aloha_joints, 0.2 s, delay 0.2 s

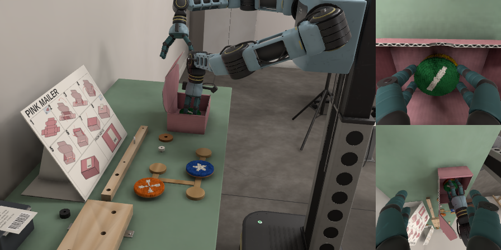R joints 88 47 -94 64 119 -79 -164, 568 -254 985, -5 47 -88, -100 4 7, 112, tips 19 -66 131, 19 66 131, -19 66 131, -19 -66 131. L joints 62 -8 -89 53 60 -75 -25, 481 -85 801, 9 0 -100, 1 100 0, 72, tips 19 41 131, 19 -48 132, -19 -50 132, -19 44 131. Torso joints 735. Base. Camera 326 1334 1432, 11 -89 -44, -99 -13 3
[1.086, -0.142, -1.559, 0.927, 1.050, -1.313, -0.441, 0.65, 0.019, 0.041, 0.131, 0.019, -0.048, 0.132, -0.019, -0.050, 0.132, -0.019, 0.044, 0.131, 1.533, 0.822, -1.649, 1.118, 2.084, -1.380, -2.863, 1.00, 0.019, -0.066, 0.131, 0.019, 0.066, 0.131, -0.019, 0.066, 0.131, -0.019, -0.066, 0.131, 0.735, 0.000, 0.000, 0.000]

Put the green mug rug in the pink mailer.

[1.085, -0.137, -1.560, 0.933, 1.047, -1.310, -0.439, 0.52, 0.019, 0.038, 0.131, 0.019, -0.042, 0.133, -0.019, -0.044, 0.133, -0.019, 0.038, 0.131, 1.498, 0.815, -1.649, 1.136, 2.072, -1.335, -2.866, 1.00, 0.019, -0.067, 0.131, 0.019, 0.066, 0.131, -0.019, 0.067, 0.131, -0.019, -0.065, 0.131, 0.735, 0.000, 0.000, 0.000]
